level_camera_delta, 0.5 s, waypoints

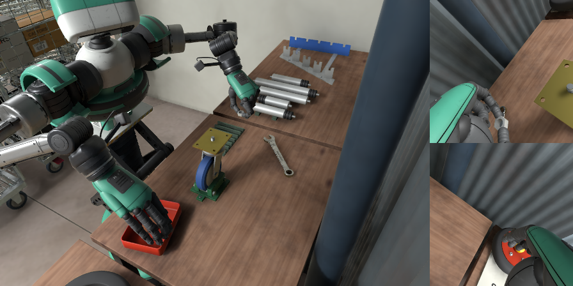R -175 519 385, 0 100 1, 86 1 -51, 96, tips 15 -13 123, 21 106 124, 4 106 125, -13 107 122, -28 101 104. L 52 565 799, -1 100 0, -61 -1 79, 6, tips 18 -32 106, 18 -61 108, 6 -45 63, -10 -43 56, -22 -42 51. Base. Camera 772, -4 64 76, 100 6 0

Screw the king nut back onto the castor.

R498499493500500500500t500500500i500501500m500499500r500499500l499503498 L420503434500499500494t500494497i501508496m500500500r500500500l501501501 B500500500
